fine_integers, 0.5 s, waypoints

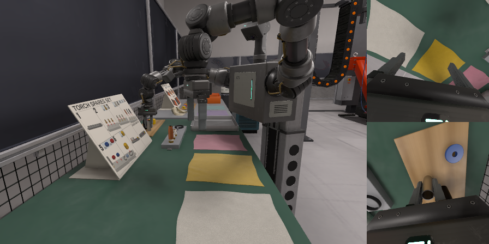R 618 -311 42, -1 0 -100, 95 -32 0, 25. L 504 383 216, 0 0 -100, 0 -100 0, 110. Base. Camera 667 945 349, -21 -95 -23, -97 22 -3
61790,-31115,4159,-25514,-18307,87,2475,50384,38342,21636,31414,-17,-10,11000,0,0,0

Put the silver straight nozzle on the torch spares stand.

61786,-31097,7168,-25516,-18308,75,0,50381,38366,21630,31415,-18,-6,11000,4,1,4
